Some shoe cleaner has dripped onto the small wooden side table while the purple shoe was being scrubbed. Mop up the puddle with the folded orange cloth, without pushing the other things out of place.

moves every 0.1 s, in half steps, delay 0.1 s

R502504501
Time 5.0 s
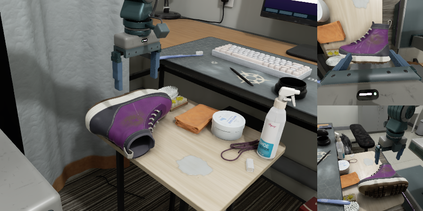C529 R493579420500600499429500430110e457475361

R507504504500496500500
R514504507499490497495
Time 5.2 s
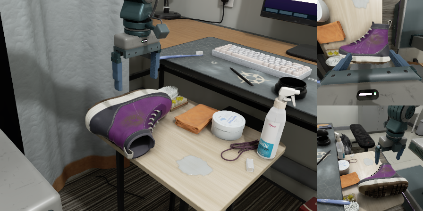C529 R493579420500600499429500430110e457475361

R525506510499480497500
R534508514501470496496
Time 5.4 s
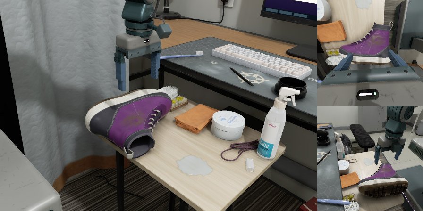C529 R494580421501600499433500426105e457476361

R540510515501466496500
R542510516500464493496
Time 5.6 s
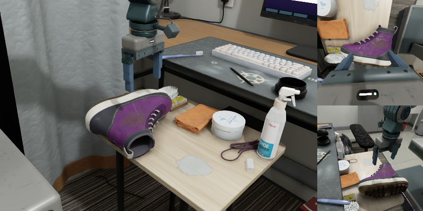C529 R498580422503600500442501419101e459477362

R542510516500462493500
R544510518502462494496
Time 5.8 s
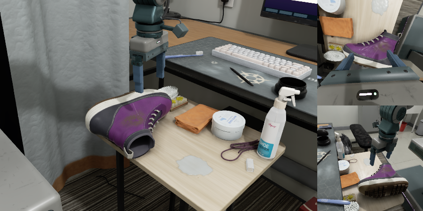C529 R502581423505600500454503411097e461479362

R545508519502462494500
R544510518500462493497
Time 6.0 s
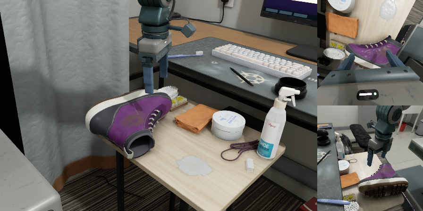C529 R507582425507600502467504406093e464481363

R544510518500464493500
R544510518501464496496
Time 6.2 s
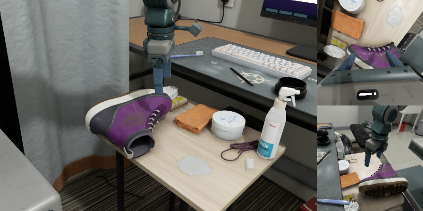C529 R511583426509600503480505402090e467484363

R541510518501462496500
R539510517500462493496
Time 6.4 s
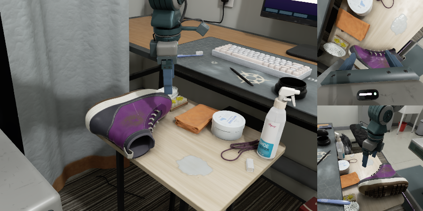C529 R516583428510599504494505400086e469486363

R536510517500462493500
R535510516500464493496
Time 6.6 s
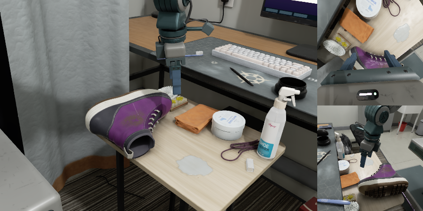C529 R519584430512599506508505400082e472489363

R533514515502464494500
R530512516502462494496
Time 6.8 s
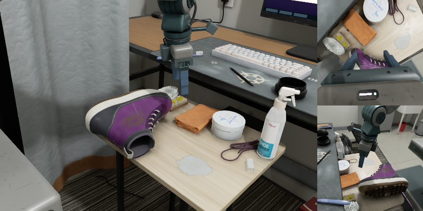C529 R523585431513599508522505403078e474491363

R533516515502462494500
R535522519500462493497
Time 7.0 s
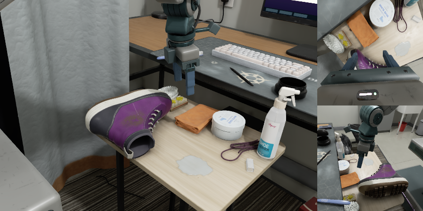C529 R526586432514598510536505407074e476493362

R533530520500464493500
R529536517500464493496
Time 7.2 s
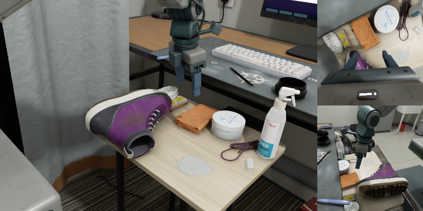C529 R529589434515598512549504413071e479496362

R522540517502462494500
R516542516502462494497
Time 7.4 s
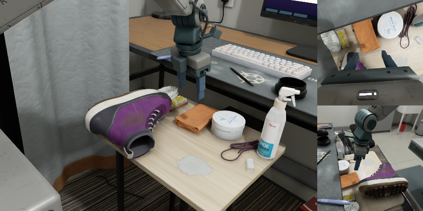C529 R531593435516598515560502420067e481500362

R513544513501466496500
R510546514501470496500
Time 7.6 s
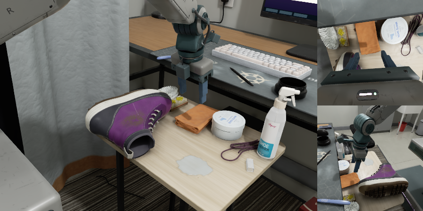C529 R533597436515597517571501429064e484504362

R510556517501480496500
R515566517
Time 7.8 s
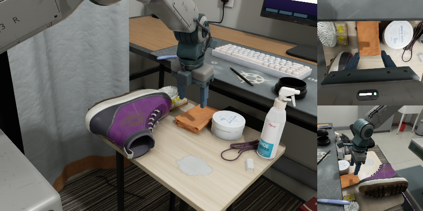C529 R533602438515597519578501437064e486507362

R513566516
R513558516500500500500
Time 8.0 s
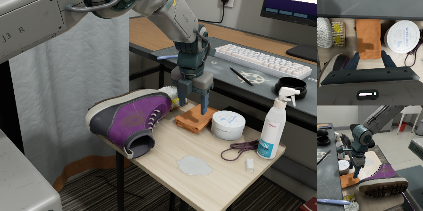C529 R534609439515597519579500438064e487512364

R508538513
R507520507
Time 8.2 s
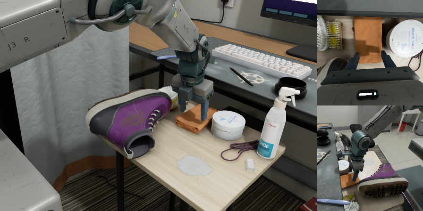C529 R535614440515597519579500438064e487517366

hold
hold
